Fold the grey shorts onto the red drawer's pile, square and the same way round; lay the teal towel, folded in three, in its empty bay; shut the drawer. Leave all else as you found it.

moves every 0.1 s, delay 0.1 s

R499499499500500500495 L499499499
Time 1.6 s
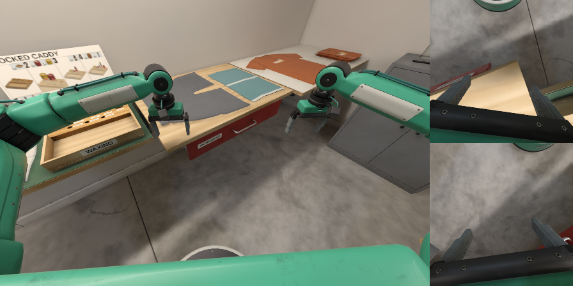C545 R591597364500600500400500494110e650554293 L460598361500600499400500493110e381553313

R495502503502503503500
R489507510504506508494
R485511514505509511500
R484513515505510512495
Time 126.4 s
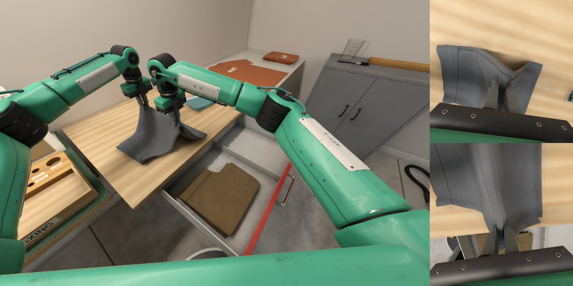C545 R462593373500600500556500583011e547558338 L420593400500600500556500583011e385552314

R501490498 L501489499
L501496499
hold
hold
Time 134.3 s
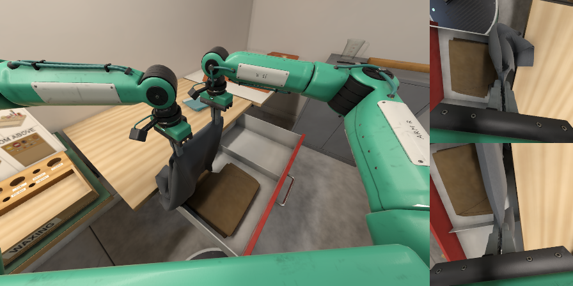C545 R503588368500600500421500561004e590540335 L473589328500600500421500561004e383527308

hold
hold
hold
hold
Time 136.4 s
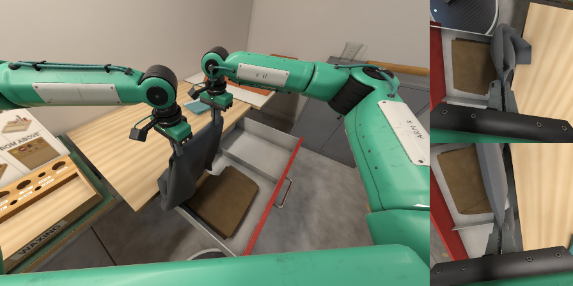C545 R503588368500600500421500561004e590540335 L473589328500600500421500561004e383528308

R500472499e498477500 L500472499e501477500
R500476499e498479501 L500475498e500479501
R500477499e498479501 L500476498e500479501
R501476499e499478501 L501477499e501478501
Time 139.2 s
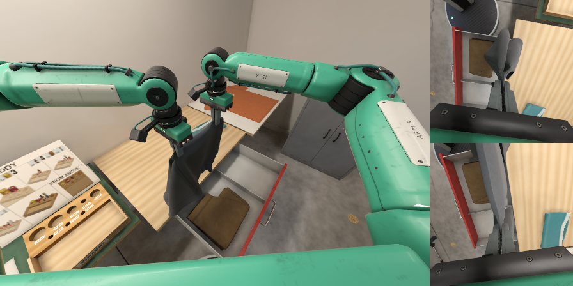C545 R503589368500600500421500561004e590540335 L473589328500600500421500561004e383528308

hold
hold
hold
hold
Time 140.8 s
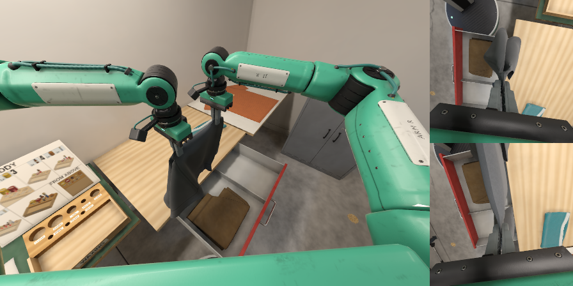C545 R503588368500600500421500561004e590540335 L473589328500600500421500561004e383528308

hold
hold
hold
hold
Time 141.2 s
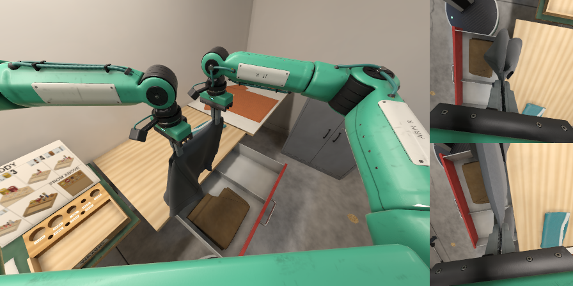C545 R503588368500600500421500561004e590540335 L473589328500600500421500561004e383528308

hold
B504502502
B514507507
R499499500 B526513514
B535518519
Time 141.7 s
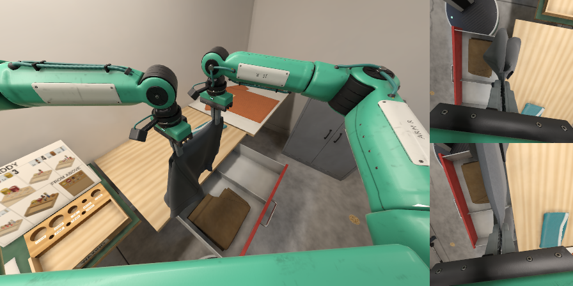C545 R503588368500600500421499561004e589540337 L473589328500600501421499561004e381528309

B539519521
B536518519
B526513514
B513507507
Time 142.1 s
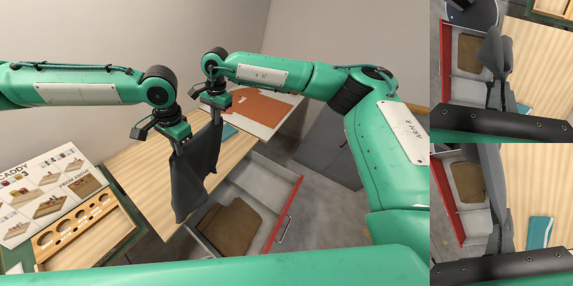C546 R503589368500600499421501561004e591540334 L473590328500600499421501561004e384528306

hold
hold
hold
hold
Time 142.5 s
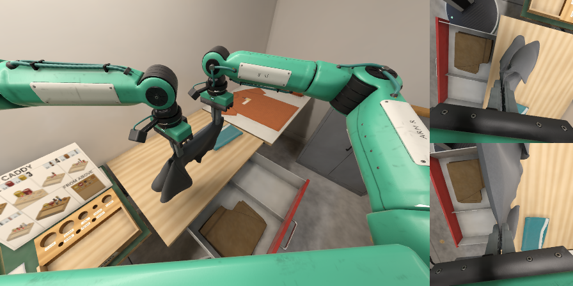C545 R504588367500600500421500561004e591540335 L473588327500600501421500561004e383527308

hold
hold
hold
hold
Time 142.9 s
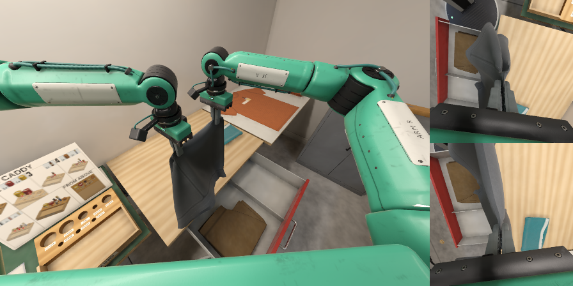C545 R503589368500600500421500561004e591540334 L473589328500600500421500561004e383528307

hold
hold
hold
hold
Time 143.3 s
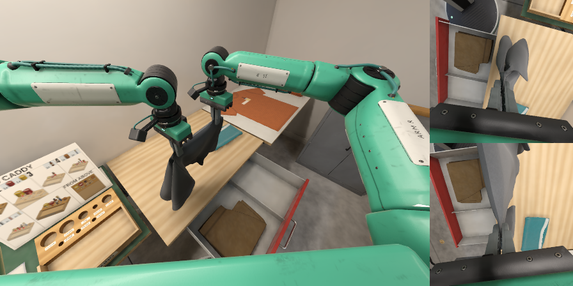C545 R503588368500600500421500561004e590540335 L473589328500600500421500561004e382528308

hold
hold
hold
hold
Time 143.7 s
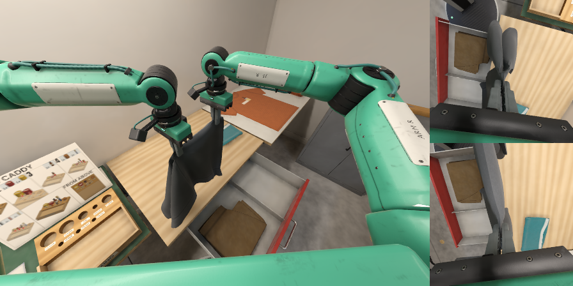C545 R503588368500600500421500561004e590540335 L473589327500600500421500561004e383528308

hold
hold
hold
hold
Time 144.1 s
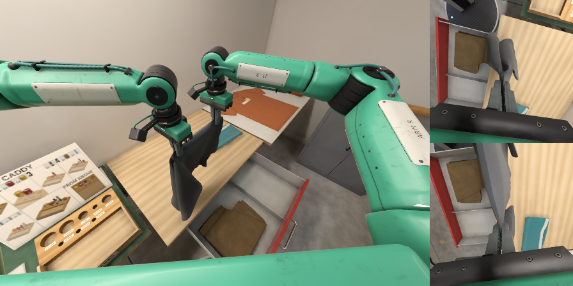C545 R503588368500600500421500561004e590540335 L473589328500600500421500561004e383528308

hold
R498499499500504500500 L492499504500504500500
R494499500500509500500 L482499510500509500500
R491499501500511500500 L476499514500511500500
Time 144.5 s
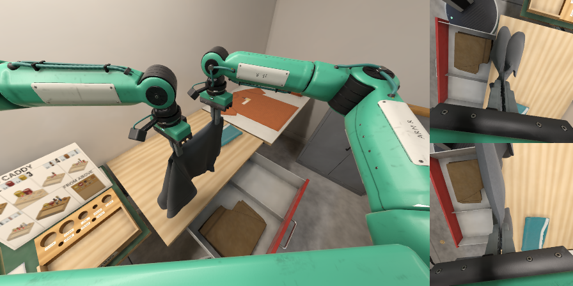C545 R503588368500600500422500563004e590540335 L472589328500600500422500563004e381528307

R490499501500511500500 L475499515500511500500
R489499500500512500500 L475499515500512501500
R489499499500513500500 L475498516500513501500
R489499498501514500500 L474498517500514501500
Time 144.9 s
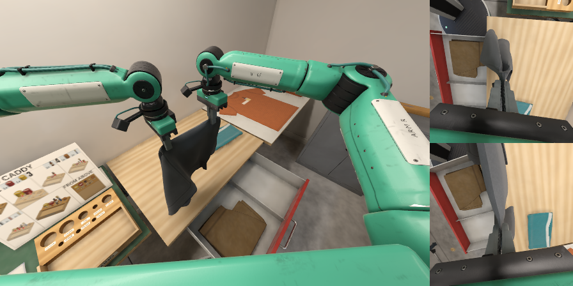C545 R499588369500600500434500575004e586540336 L462589335500600500434500575004e375532302

R488499497501514500500 L473499517500514500500e487506489
R486499496500514500500 L472499517500514500500
R485499496500515500500 L472498518501514500500
R483499495500515500500 L472499519501515501500
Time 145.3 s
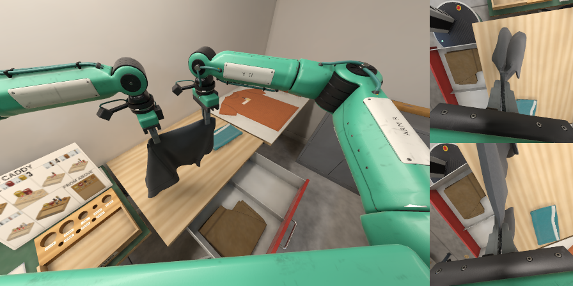C545 R493589368500600500451500587004e581539337 L450589343500600499451501587004e368535297

R483499495500515500500 L472499520500516501500
R482499494500516500500 L473499520500516501500
R481499493501516500500 L473499520500516500500
R479499492501516500500 L473499519501516500500
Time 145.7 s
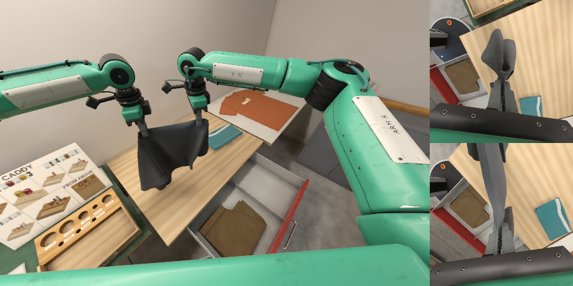C545 R486589366500600500471501596004e574538338 L438589351500600499471501596004e365539294

R478499492500516501500 L474498519501516501500e497502497
R478500492500516501500 L474498519501516501500e499501499
R478500491500516500500 L476498520500516501500e500503501
R477500490500516500500 L477499519500516500500e501503502
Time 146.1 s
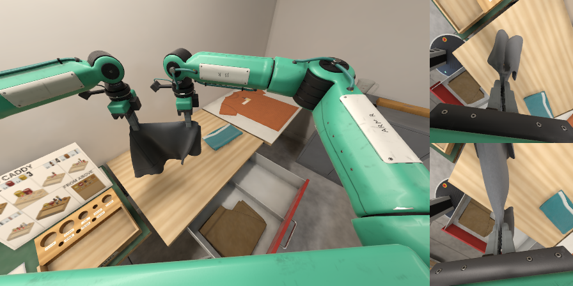C545 R476589364500600500495500600004e566537338 L426590360500600500494500600004e363540292

R475500490501516500500 L477500518500516500500
R474501490501515500500 L477500517501516501500
R473502489500515500500 L478501516501516501500
R473503489500515500500 L480502515500515501500
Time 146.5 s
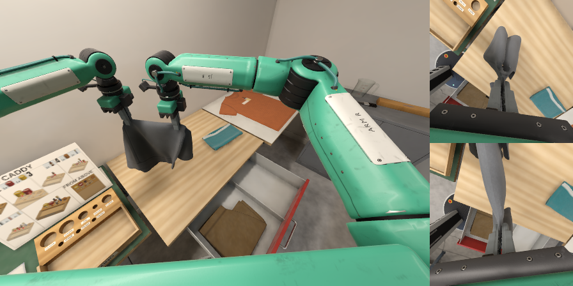C545 R465589360500600500518500598004e556536337 L415590368500600500517500598004e362542292

R473503489500515501500 L480503514500515500500
R472504489500515501500 L481503513501515500500
R472505488500514500500 L481503511501514500500
R472505488501514500500 L483504510500514501500
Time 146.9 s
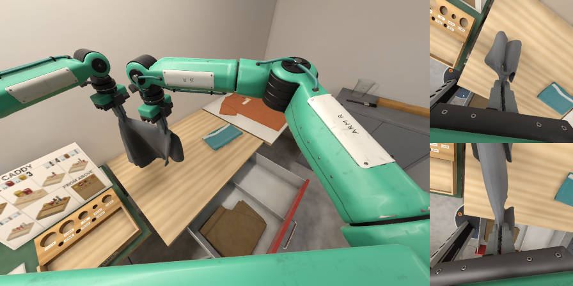C545 R453591356500600500539500592004e544537335 L406592375501600500539500592004e363544292

R473504489501513500500 L483504509500513501500
R474504489500513500500 L485504508500513501500
R474505490500512500500 L486503508501512500500e502502503
R475505490501511501500 L487503507501511500500e503499504
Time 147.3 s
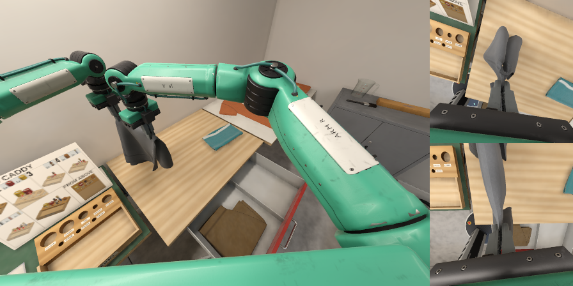C545 R441594352501600500556500583004e532538332 L399595379500600499556501583004e363546293

R479505490501510501500 L489504504500510500500e502501502
R492509489 L499509498500507500500
R507515488500503500500 L509515491
R516519488 L515519487
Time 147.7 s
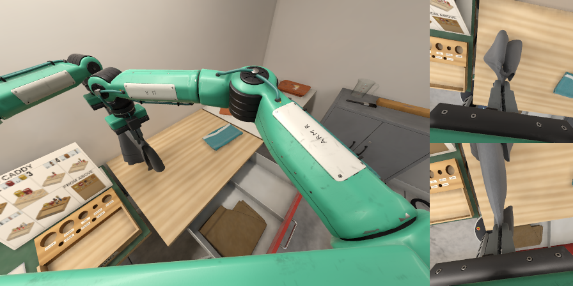C545 R433597348500600500566500575004e525539329 L395598381501600500567500574004e364546293

R517521487 L517520487
R516523486 L516522486
R515524486 L515524486
R515525486 L515525485
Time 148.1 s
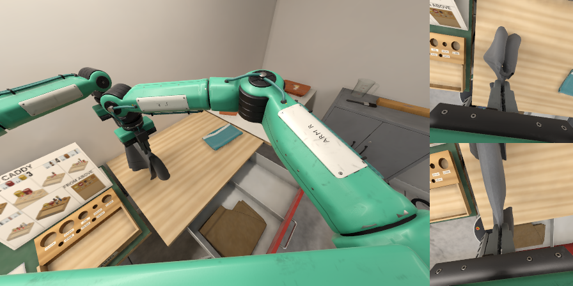C545 R438606343500600500567500574004e530543332 L400607376500600500567500574004e361550291

R516527486e511509505 L516526486
R518528485 L517527486
R519529485 L518528486e501509502
R520530486 L520530485e502508503
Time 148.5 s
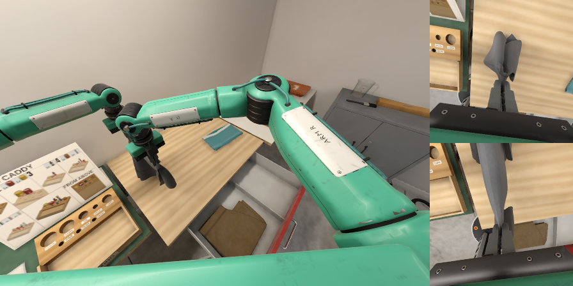C545 R445618338500600500567500574004e536546335 L407619371500600500567500574004e360555290

R519529487 L519528487
R513518492 L512518491
R505506496 L505506496
hold
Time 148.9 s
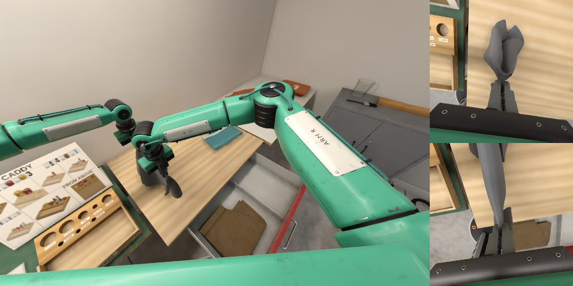C545 R451629333500600500567500574004e541551337 L413630366500600500567500574004e360558291

hold
hold
hold
R502498500 L502497499
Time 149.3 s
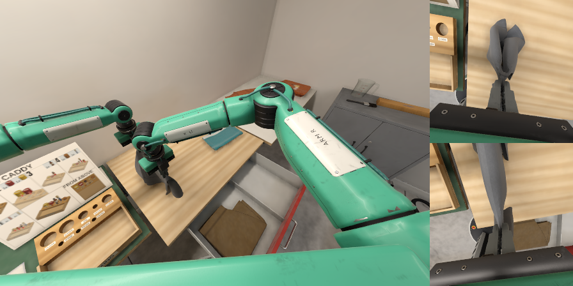C545 R451630333500600500567500574004e541551337 L413630366500600500567500574004e361558291

R502498500 L503497499
hold
hold
hold
